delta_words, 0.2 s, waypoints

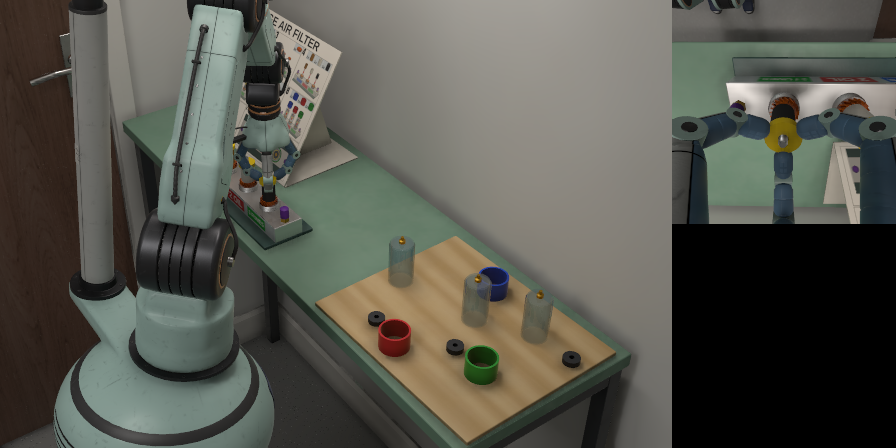R -140 1044 1568, 0 100 -2, -8 2 100, 27, tips 0 -22 132, 19 10 132, -18 10 132. Base. Camera 1991, -1 59 81, 100 1 0

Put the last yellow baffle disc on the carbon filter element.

R down 3 tipaway 0 close 15t500504498i493497497m506497497 B500500500
